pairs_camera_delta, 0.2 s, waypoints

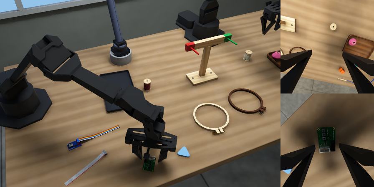R 32 203 817, 1 71 71, -98 -14 15, 52. L 516 -250 1008, -3 71 70, 86 -33 38, 66. Camera 733, -1 -71 -70

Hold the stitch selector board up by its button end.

R: grip=+1 | L: position x=+0 y=+0 z=+0
